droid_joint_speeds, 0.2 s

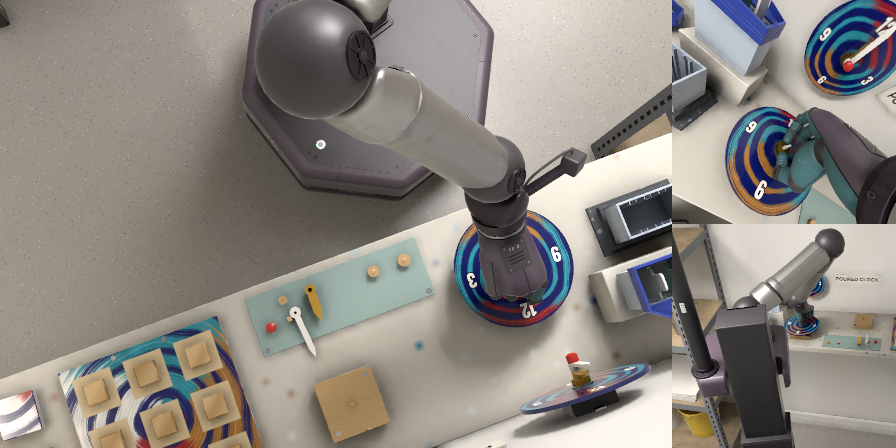R joints 61 68 38 115 22 -31 -62, 481 -167 50, 0 1 -100, 97 -24 0, 7, tips 17 30 107, 18 61 108, 6 44 63, -10 41 57, -22 42 51. Torso joints 858. Base. Camera 411 -420 1320, -10 8 -99, 61 79 1

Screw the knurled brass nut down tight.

[-0.36, 0.15, 0.21, -0.05, 1.11, -1.14, 0.67, 1.00, 0.000, 0.000, 0.000, 0.000, 0.000, 0.000, 0.000, 0.000, 0.000, 0.000, 0.000, 0.000, 0.000, 0.000, 0.000, 0.001, 0.000, 0.000, 0.00]
